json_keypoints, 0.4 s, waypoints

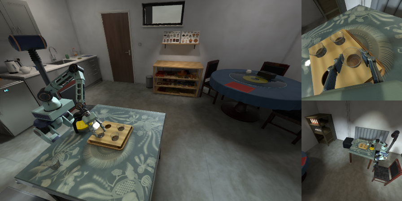R 604 -115 844, 70 -30 -65, -39 -92 0, 64. Base. Camera 1188 -682 1579, -20 83 -52, 97 23 -1
{"arm": {"points": [520.1, -78.9, 921.9, 620.7, -76.4, 844.3, 588.1, -153.3, 844.6]}, "base": [0.0, 0.0, 0.000]}

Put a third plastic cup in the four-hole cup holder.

{"arm": {"points": [520.2, -79.0, 912.0, 620.5, -76.8, 834.3, 588.3, -152.9, 834.6]}}
